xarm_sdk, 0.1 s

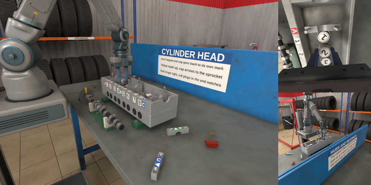R 480 -4 933, 1 0 -100, 100 1 1, 32. Base. Camera 84 -740 1156, 53 77 -34, 82 -57 -1
arm.set_servo_cartesian([480.2, -3.7, 933.3, 179.5, -0.2, 90.5])
arm.set_gripper_position(244)
base.move(0.0, 0.0, 0.0)

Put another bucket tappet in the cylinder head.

arm.set_servo_cartesian([479.9, -3.3, 921.4, 179.3, -0.2, 90.5])
arm.set_gripper_position(0)
base.move(0.1, 0.0, 0.0)
